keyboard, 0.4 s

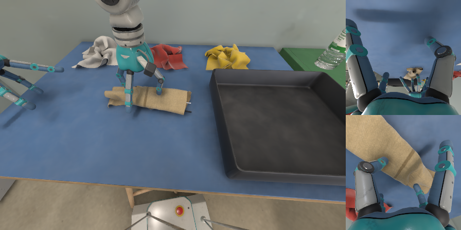R -87 248 291, 1 100 -1, -97 1 23, 78, tips 0 -48 123, 86 0 116, 0 44 123, -85 0 117. L -351 232 241, 46 89 -3, -57 33 75, 109, tips 0 62 123, 96 0 108, 0 -61 123, -94 0 111. Base. Head -9 52. Camera 278, 0 79 62, 100 0 0

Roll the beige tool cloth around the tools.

R> d1 w3 x6 thumb 0 2 0 index 5 0 -3 middle 0 -2 0 ring -4 0 -4
